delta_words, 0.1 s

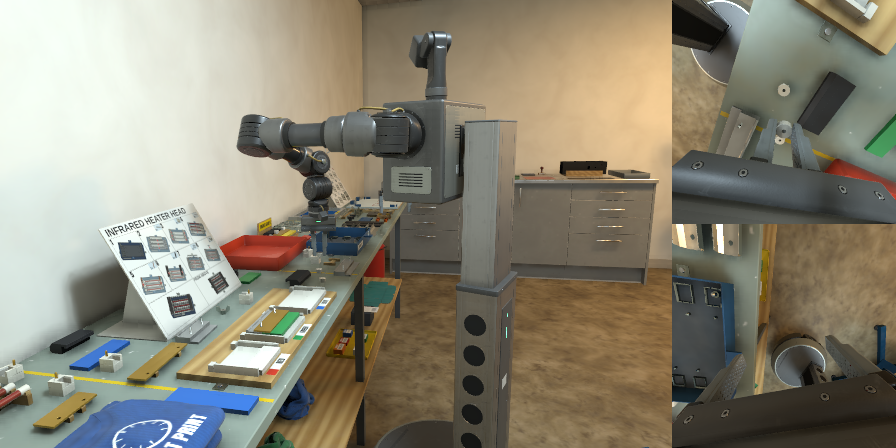R 245 314 1971, 0 100 0, 99 0 13, 110. L -63 370 1481, 0 100 0, -100 0 1, 21. Base. Camera 461, 0 18 98, 100 2 0

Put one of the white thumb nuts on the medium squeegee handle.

R left 1 up 1 near 1 tipaway 0 L left 26 up 16 near 53 ccw 10 close 8 B500500500
